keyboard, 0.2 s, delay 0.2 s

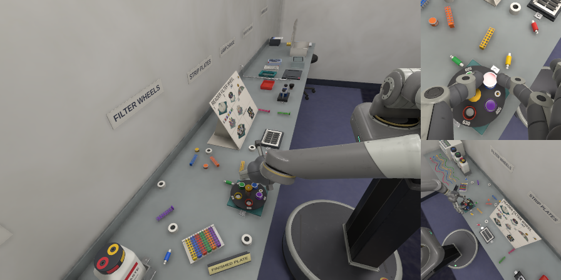R 120 624 554, -10 78 62, 99 0 16, 20, tips 0 -24 176, 30 99 174, 0 19 178, -30 97 175. Camera 744, -6 62 78, 100 9 0

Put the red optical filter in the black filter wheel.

> a12 f24 s26 e1 x14 thumb 0 -2 1 middle 0 2 1
